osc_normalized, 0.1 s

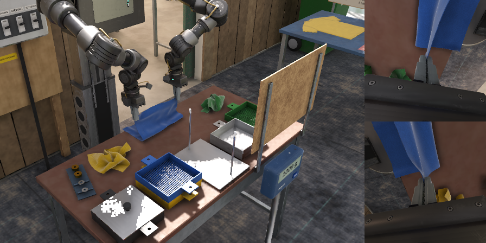R 354 -97 109, 8 0 -100, 100 0 8, 2. L 352 172 104, 8 0 -100, -100 0 -8, 2. Base. Camera 1512 -998 1049, -58 60 -55, 72 70 1

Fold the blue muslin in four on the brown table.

[-0.044, -0.004, -0.028, 0.001, -0.023, -0.001, 1.00, -0.044, -0.006, -0.025, 0.000, -0.023, 0.001, 1.00, 0.000, 0.000, 0.000]
